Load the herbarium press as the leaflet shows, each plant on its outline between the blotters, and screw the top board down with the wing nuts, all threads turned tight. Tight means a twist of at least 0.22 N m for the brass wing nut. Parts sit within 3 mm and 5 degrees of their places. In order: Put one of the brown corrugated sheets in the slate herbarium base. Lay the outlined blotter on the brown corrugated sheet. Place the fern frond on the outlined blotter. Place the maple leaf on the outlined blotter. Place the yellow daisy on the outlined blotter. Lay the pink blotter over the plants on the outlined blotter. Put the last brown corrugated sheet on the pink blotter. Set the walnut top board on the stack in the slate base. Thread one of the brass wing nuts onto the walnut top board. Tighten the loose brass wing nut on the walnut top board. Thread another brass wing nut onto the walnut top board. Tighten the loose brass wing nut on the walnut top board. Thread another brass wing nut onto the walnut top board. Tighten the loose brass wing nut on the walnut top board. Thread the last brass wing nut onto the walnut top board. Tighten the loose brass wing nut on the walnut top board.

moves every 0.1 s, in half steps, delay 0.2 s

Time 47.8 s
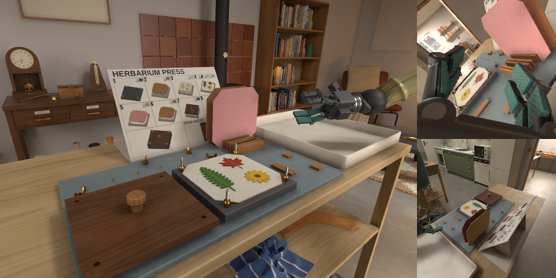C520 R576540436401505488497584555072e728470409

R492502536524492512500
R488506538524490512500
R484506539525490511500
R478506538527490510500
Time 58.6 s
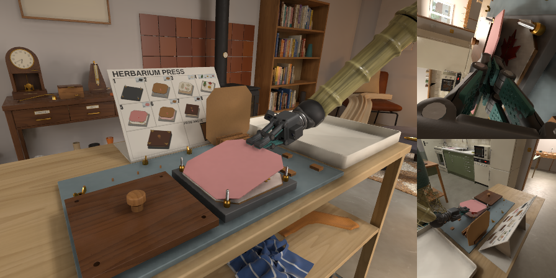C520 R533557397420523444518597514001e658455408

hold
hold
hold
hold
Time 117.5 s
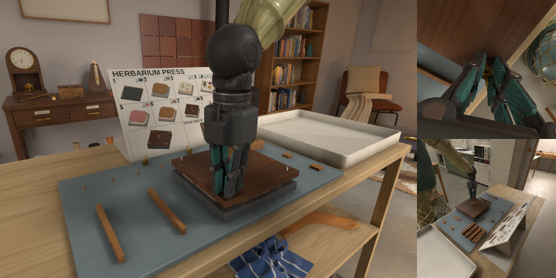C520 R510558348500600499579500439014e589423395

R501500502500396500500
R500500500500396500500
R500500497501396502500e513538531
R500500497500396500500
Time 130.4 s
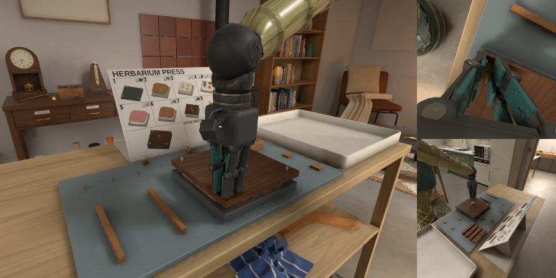C520 R510558348500600499441501581015e596446412

R500500500500602500500
R500500500500602500500
R500498500500600500500
R500498500502600499500
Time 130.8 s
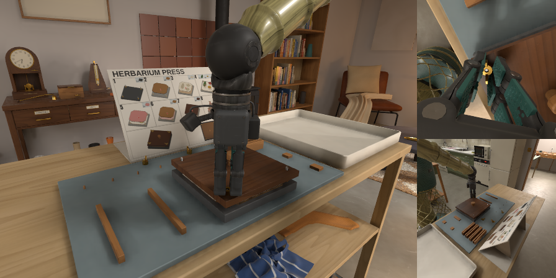C520 R510558348500600499515501599015e595442410

R500498500502600499500
R500498500501600502500e494476485
R500498500501602502500
R500498500500604500500
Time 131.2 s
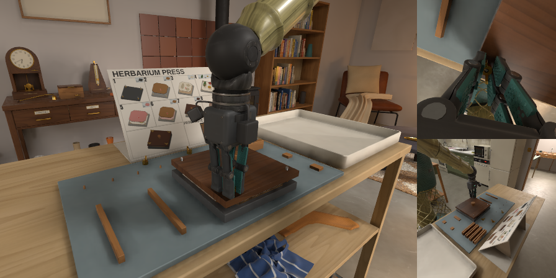C520 R510558348500600499580500560015e593436406

R500500497499604498500
R502500499502606499500
R500498500502602499500
R499498498500568500500
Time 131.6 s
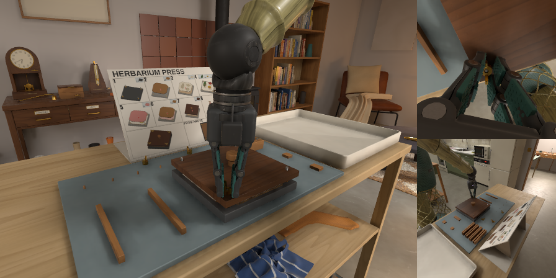C520 R510558348500600499599500485015e592430402

R500498500500526500500
hold
R500500500
R500500500500496500527
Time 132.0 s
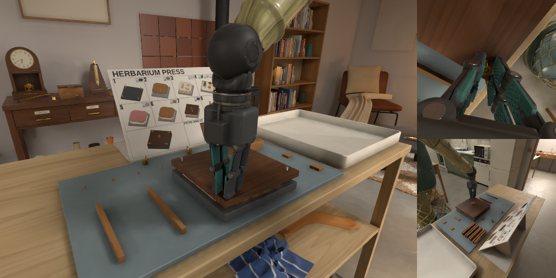C520 R510558348500600500579500439015e590425397

R499500498500464500500
R499500498500424500500
R500500500500404500500
R501500502500400500500
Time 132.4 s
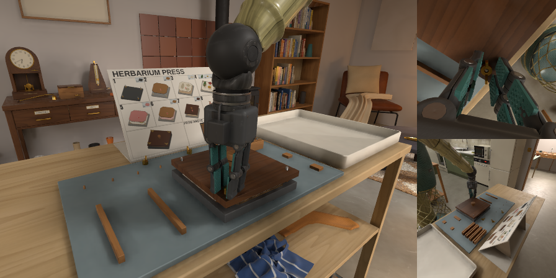C520 R510558348500600500586500448033e590426398

R502500499500398500500
R500500497500400500500
R499500498500400500500e511534525
R500500500498398501500
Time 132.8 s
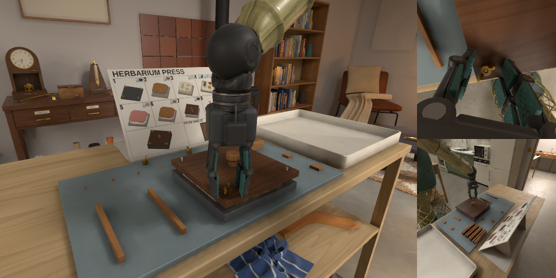C520 R510558348500600500598500521042e592433404

R500500500498398501500
R500500500500400500500
R500500497500400500500
R500500497500398500500
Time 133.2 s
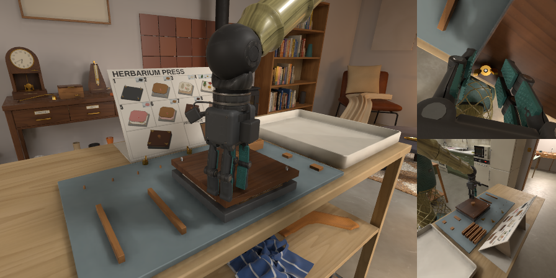C520 R510558348500600499555500584042e595440409

R500500500500398500500
R500500500500402500500
R500500500500434500500
R500500500500474500500
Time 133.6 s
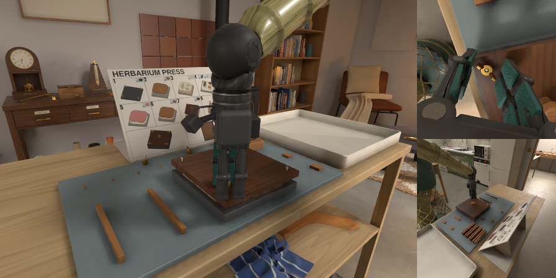C520 R510558348500600500481500598042e595444411

hold
hold
R500500497500504500472
R500498497500510500500
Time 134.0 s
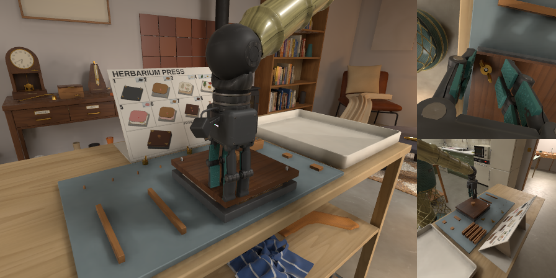C520 R510558348500600500452500588042e596446412

R500498500500522500500
R500500500500534500500
R500500500500548500500
R500500500500560500500e500494497
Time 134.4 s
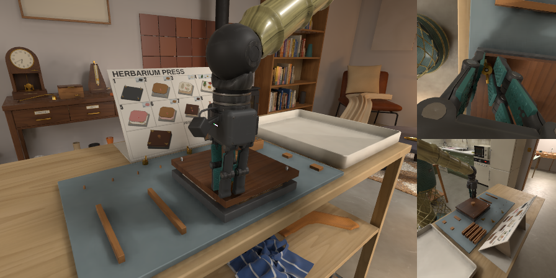C520 R510558348500600500460500592015e596445412

R500500500500566500500
R500500500500566500500
R500498500500560500500
R500498500500550500500
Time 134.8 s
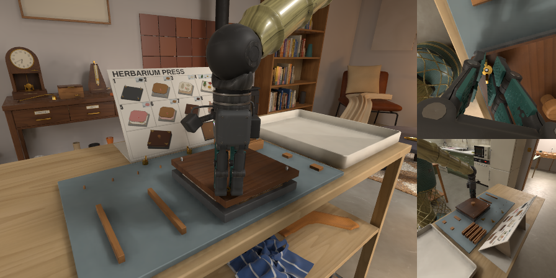C520 R510558348500600499502501600015e596443411

R498498501502536499500
R498498501503524500500
R498498501501520502505
R498498501500518500500
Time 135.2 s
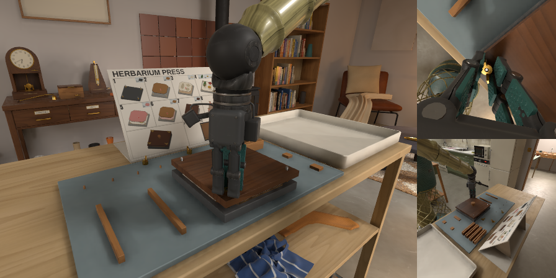C520 R510558348500600499538501593018e595441409

R498498501500518500500
R498498501501518502500
R500498500501518502500
R500500500500494500500
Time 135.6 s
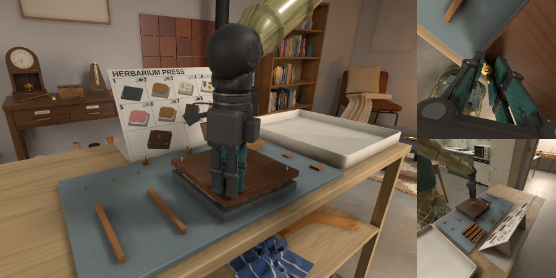C520 R510558348500600499550501587018e594440408

hold
hold
hold
hold
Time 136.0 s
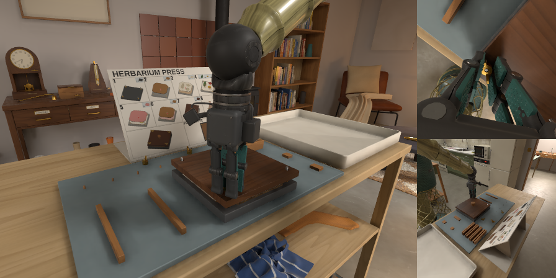C520 R510558348500600499550501587017e595440408

R500466503500462500510e520514517
R498434511500420500509e535514524
R496438532500410500500
R494470552500412500500
R489490565500414500500
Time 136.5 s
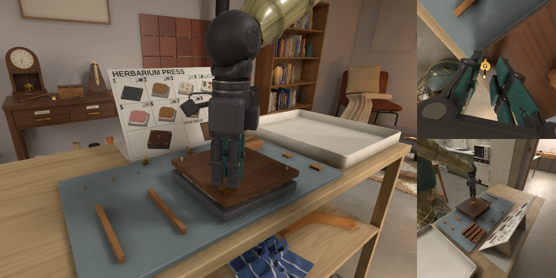C520 R510551349500600499522501598026e599441411

R487498574500416500500
R490500574500416500500
R490500574500416500500
R488500575500416500500
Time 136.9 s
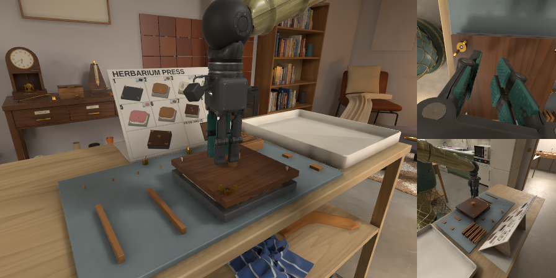C520 R507547363500600499457501590026e606446417

R488500575500418500500
R488500575501418502500
R488500575501416502500
R489500573502416499500
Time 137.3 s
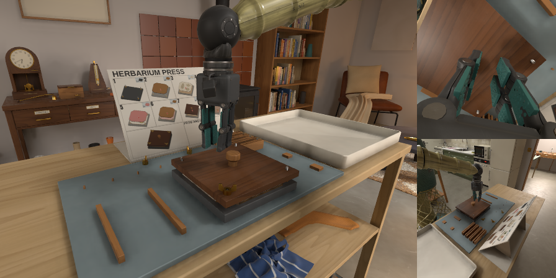C520 R505547380501600499412501547026e612452421

R488500575502418499500e513524511
R488500575501418502500e511530512
R489502573501416502500
R490502567500416500500
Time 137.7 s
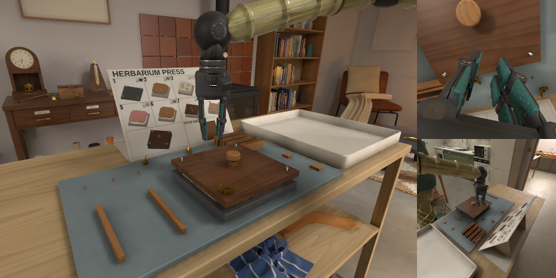C520 R502547397501600499401501485026e615457424

R490512557500416500500
R494538542501412502500
R497558527501412502500
R497542512501442502500
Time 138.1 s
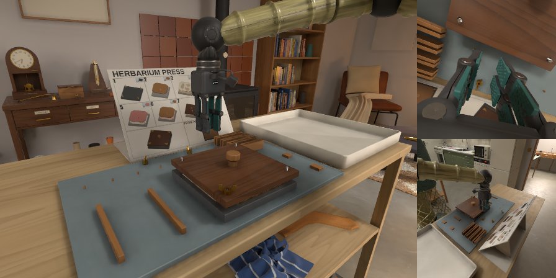C520 R500548412501600499430500429026e616463425

R498514501503478500500
hold
R500498497500500500500
R499500498
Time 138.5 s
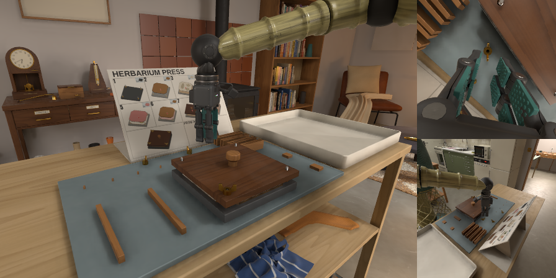C520 R499557416500600500466500406026e615467426

hold
R500502497
R500522500500494500500
R501546502500486500500
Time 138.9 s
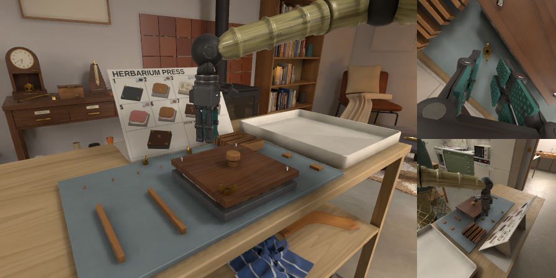C520 R499557416501600500466500406026e615467426

R501556502500488500500
R500546500
R500536497
R499528498
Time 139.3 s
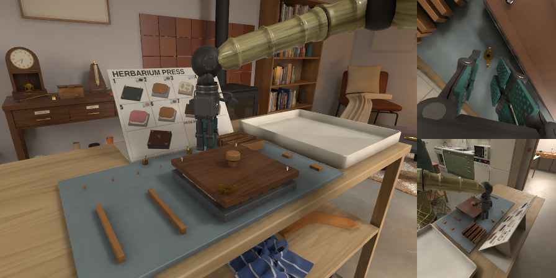C520 R499565416501600500473500404026e613471426

R500516500
hold
hold
hold
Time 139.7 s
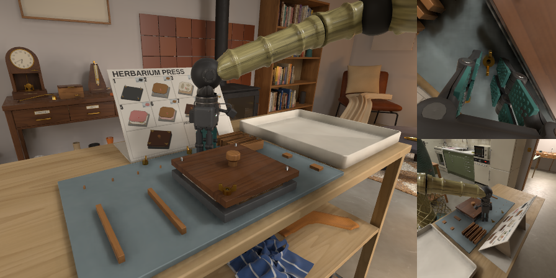C520 R499572416501600500473500404026e612473426

R499500498500500500474
R500500500
hold
hold
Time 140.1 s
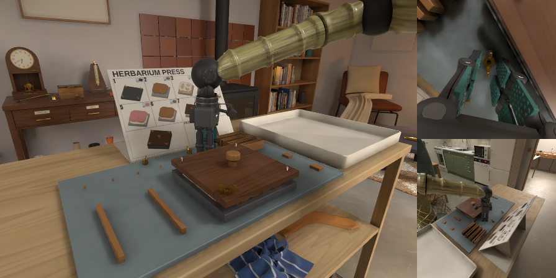C520 R499572416500600500473500404020e612473426

R500494497
R499460498
R499420498
R503402498
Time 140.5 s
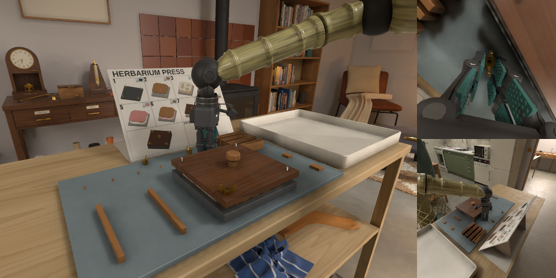C520 R499571416500600500473500404016e612473426

R508406494502498499500
R528430491502486499500
R551458488500472500500
R561498488499464498500e559510516
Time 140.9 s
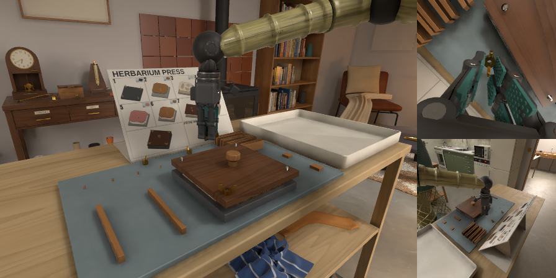C520 R500553416500600500474500403016e617465426

R553528488499466498500
R530530493499478498500
R508512497
hold
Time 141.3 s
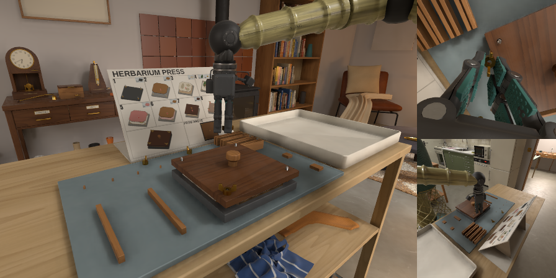C520 R512551414500600501497501400016e628466429

R500498497
hold
hold
R502500499
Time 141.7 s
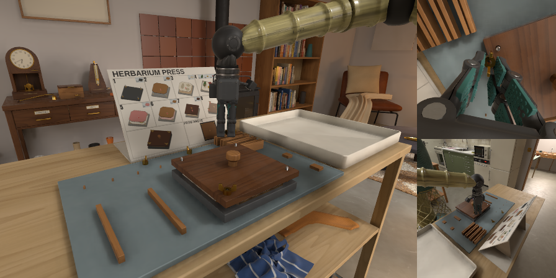C520 R513552413500600500501500400016e629467429

hold
hold
hold
R515504489
R525510479
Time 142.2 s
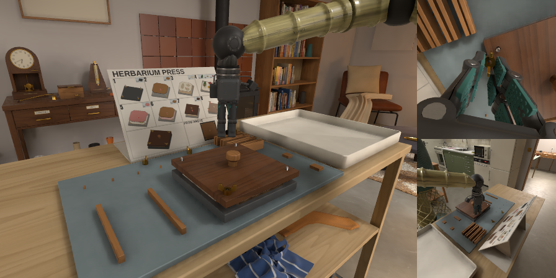C520 R513552413500600500500500400016e629467429

R519512486
R508514494
hold
R499504498
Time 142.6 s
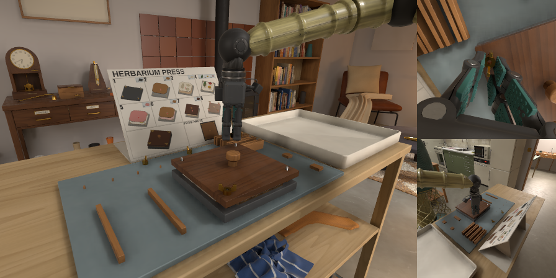C520 R517554411500600500500500400016e632467430

hold
hold
R499500498
R499502498
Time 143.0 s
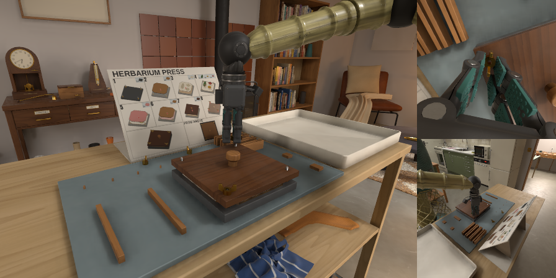C520 R517556411500600500500500400016e632468430

R499504498
R500506500
R500508500
R499506498
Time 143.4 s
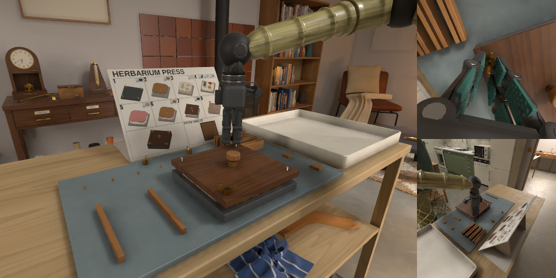C520 R517556411500600500500500400016e631468430

hold
R500500500
hold
hold
R500500500500498500512
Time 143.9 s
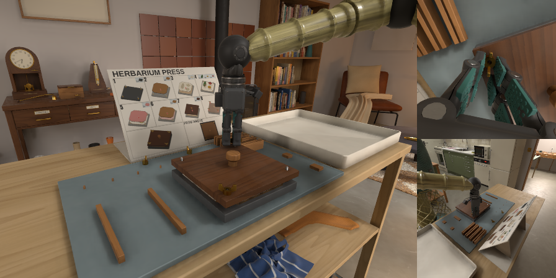C520 R517558411500600500500500400016e631468430

hold
hold
hold
R508498497
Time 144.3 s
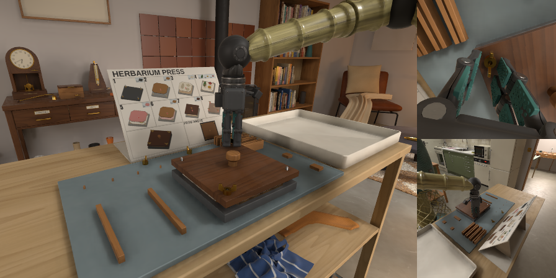C520 R517558411500600500501500400028e631468430

R520498497
R523498498
hold
hold
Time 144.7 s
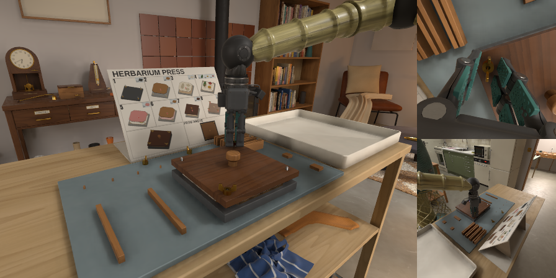C520 R520558411500600500501500400028e633468430

hold
hold
R502498499500504500472
R500498500500510500500
